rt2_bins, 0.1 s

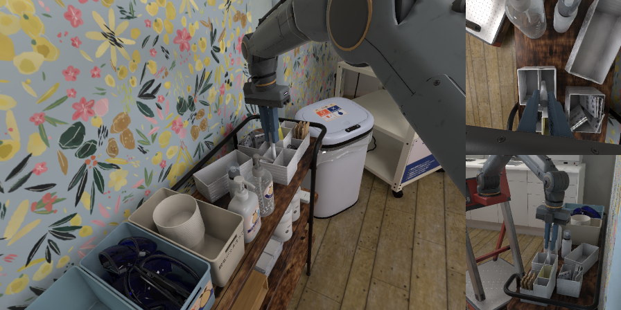R 795 -182 866, -7 -3 -100, 93 35 -7, 16. Camera 226 210 1297, 75 -33 -57, -49 -86 -14

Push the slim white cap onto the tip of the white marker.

0 128 133 128 127 127 128 236
